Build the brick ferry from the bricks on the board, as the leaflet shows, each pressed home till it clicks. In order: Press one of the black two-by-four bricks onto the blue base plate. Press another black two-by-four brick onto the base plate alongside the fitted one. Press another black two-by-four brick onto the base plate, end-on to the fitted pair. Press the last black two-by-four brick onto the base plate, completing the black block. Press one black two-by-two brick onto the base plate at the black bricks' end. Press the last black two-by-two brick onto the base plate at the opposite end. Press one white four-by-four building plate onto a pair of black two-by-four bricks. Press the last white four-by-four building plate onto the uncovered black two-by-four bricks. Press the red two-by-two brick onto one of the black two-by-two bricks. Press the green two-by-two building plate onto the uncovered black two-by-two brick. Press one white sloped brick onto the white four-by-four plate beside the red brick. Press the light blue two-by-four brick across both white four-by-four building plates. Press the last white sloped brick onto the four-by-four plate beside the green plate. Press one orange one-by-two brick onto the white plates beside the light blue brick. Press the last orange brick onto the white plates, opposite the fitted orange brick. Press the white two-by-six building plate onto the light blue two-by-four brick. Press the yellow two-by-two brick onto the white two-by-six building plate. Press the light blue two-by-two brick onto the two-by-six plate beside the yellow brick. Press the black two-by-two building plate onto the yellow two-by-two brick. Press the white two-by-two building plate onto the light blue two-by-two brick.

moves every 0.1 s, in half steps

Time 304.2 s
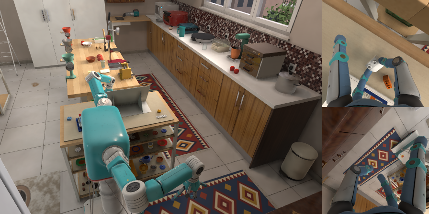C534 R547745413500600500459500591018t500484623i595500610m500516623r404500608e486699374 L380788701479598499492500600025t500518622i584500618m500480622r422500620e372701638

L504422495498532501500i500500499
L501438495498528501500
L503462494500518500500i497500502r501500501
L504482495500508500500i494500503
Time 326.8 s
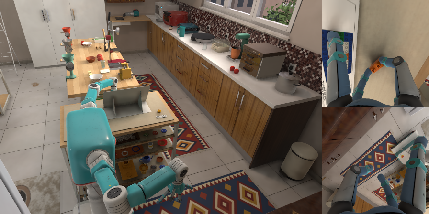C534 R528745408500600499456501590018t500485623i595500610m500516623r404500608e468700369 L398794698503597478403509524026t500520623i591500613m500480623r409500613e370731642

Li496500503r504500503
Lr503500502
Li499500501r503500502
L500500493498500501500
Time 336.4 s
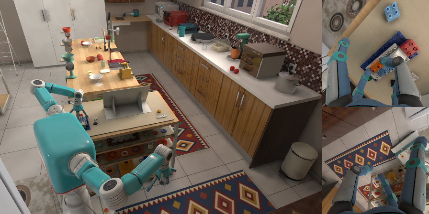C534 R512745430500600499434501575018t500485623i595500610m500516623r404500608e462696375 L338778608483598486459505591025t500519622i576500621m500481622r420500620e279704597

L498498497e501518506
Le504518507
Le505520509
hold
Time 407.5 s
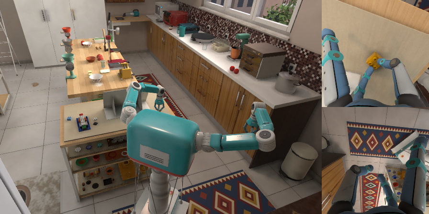C534 R666744535500600500406500533018t500485623i595500610m500516623r404500608e651698465 L509792665500600500599500487015t500514623i597500608m500486623r404500608e456714622

hold
Lt500496500m500504500
hold
Lt500496500m500505500
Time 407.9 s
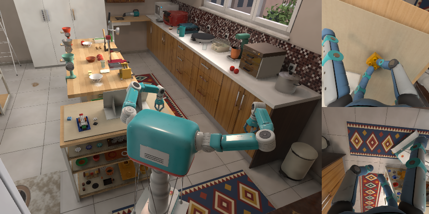C534 R666744535500600500406500533018t500485623i595500610m500516623r404500608e651698465 L509792665500600500599500487010t500511623i597500608m500487623r404500608e456714622

Lt500498499m500504498
Lt500497498i497500502m500506497r502500502
Lt500496498i496500503r504500503
Li496500503r504500504
Li495500504
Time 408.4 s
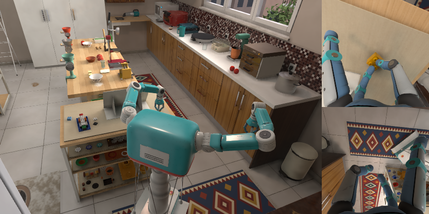C534 R666744535500600500406500533018t500485623i595500610m500516623r404500608e651698465 L508792665500600500599500487008t500510623i593500611m500489623r407500611e456714622

Lr504500503
L499500498i496500503
L498492497i496500503
L493484492r503500502
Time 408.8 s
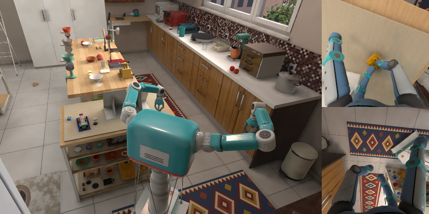C534 R666744535500600500406500533018t500485623i595500610m500516623r404500608e651698465 L508791664500600499599500487008t500510623i588500615m500489623r411500614e455713622

L484478477
L471476459501502502500
L453476439
L436478426500502500500e413452477
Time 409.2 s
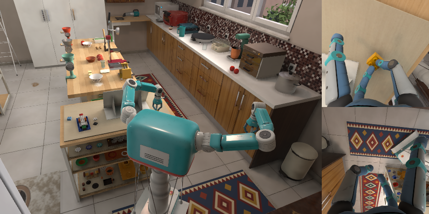C534 R666744535500600500406500533018t500485623i595500610m500516623r404500608e651698465 L502786656499600500599501486008t500510623i586500616m500489623r413500615e445707621

L423484427e408454470
L416488431500502500500
L411490438
L407494443
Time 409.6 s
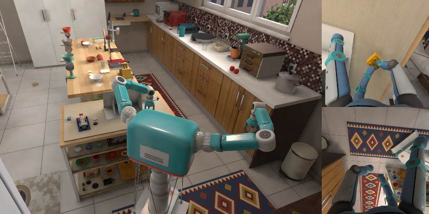C534 R666744535500600500406500533018t500485623i595500610m500516623r404500608e651698465 L484783642500600501599501485008t500510623i586500616m500489623r413500615e425699614

L404494450
L402496455
L400496459
L398498460
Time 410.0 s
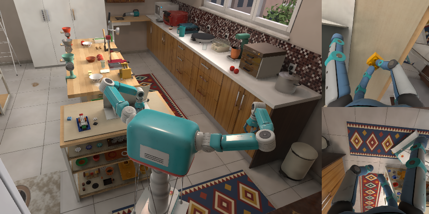C534 R666744535500600500406500533018t500485623i595500610m500516623r404500608e651698465 L463781632500600501599500485008t500510623i586500616m500489623r413500615e405698601

L396498461498500501500
L397498463
L396498464498502501500
L396498464498502501500
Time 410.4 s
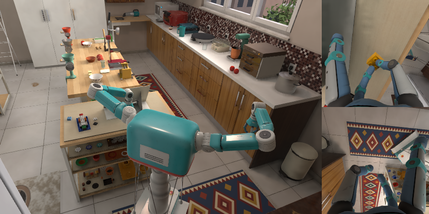C534 R666744535500600500406500533018t500485623i595500610m500516623r404500608e651698465 L441780624500600500599500485008t500510623i586500616m500489623r413500615e389700582

L397496465
L397496465498502501500e460518403
L397494465498504501500
L398492467500506500500
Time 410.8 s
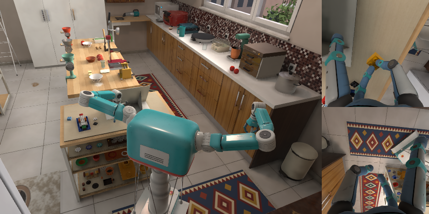C534 R666744535500600500406500533018t500485623i595500610m500516623r404500608e651698464 L418779617500600500598500483008t500510623i586500616m500489623r413500615e380704561

L395488471498504501500
L397484479498500501500
L396486489498490501500e496510449
L395488499500478500500e498510469
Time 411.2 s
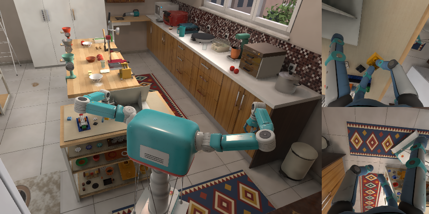C534 R666744535500600500406500533018t500485623i595500610m500516623r404500608e651698465 L396776613499600499599500484008t500510623i586500616m500489623r413500615e378706546

L394490504500470500500e500504484
L392492505501466502500e500500496
L393494507501464502500e500500507
L393496507500464500500e500498516
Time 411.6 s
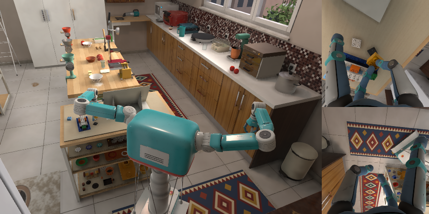C534 R666744535501600500406500533018t500485623i595500610m500516623r404500608e651698464 L372773615500600500600500508008t500510623i586500616m500489623r413500615e377706544

L396498507500464500500e502496527
L397498506501464502500e501498534
L412500505499470503500e502500536
L433500504501476502500
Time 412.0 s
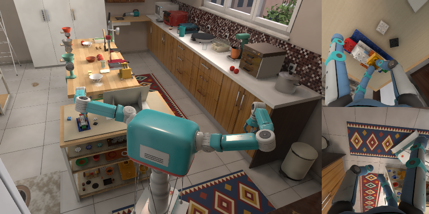C534 R666744535500600500406500533018t500485623i595500610m500516623r404500608e651698464 L351773616500600499594500533008t500510623i586500616m500489623r413500615e378706551

L455502503501484502500
L473504502501490502500
L487504501
hold
